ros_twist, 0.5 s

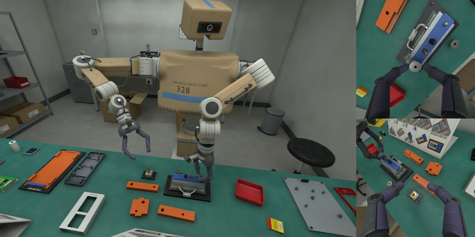R 409 -205 159, 46 54 -70, 62 -76 -18, 50, tips 0 -33 146, 0 33 146. L 432 58 96, 0 0 -100, -81 -59 1, 31, tips 0 24 146, 0 -23 146. Base. Camera 903 9 641, -85 -10 -51, -14 99 3

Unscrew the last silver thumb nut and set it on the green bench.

right_twist: {linear: {x: 0.000, y: 0.000, z: 0.000}, angular: {x: 0.00, y: 0.00, z: 0.00}}
right_gripper: {position: 0.050}
right_thumb: {thumb_x: 0.000, thumb_y: 0.000, thumb_z: 0.000}
right_index: {index_x: 0.000, index_y: 0.000, index_z: 0.000}
left_twist: {linear: {x: -0.001, y: 0.000, z: -0.008}, angular: {x: 0.01, y: 0.00, z: -0.01}}
left_gripper: {position: 0.022}
left_thumb: {thumb_x: 0.000, thumb_y: -0.008, thumb_z: 0.000}
left_index: {index_x: 0.000, index_y: 0.010, index_z: 0.000}
cmd_vel: {linear: {x: 0.000, y: 0.000}, angular: {z: 0.000}}
